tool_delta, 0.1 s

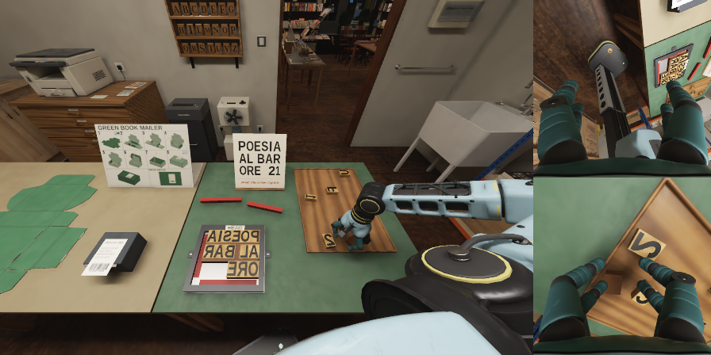R 281 589 298, 0 100 0, -60 0 80, 43, tips 18 -30 131, 19 29 131, -19 30 132, -19 -29 131. L -474 305 -88, 36 92 16, 28 -27 92, 112, tips 19 66 131, 19 -66 131, -19 -66 131, -19 66 131. Base. Camera 654, 0 70 72, 100 0 0

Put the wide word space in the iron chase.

R459482506500500511501t500500500i500500500m500500500r500500500 L500500500500500500500 B500500500
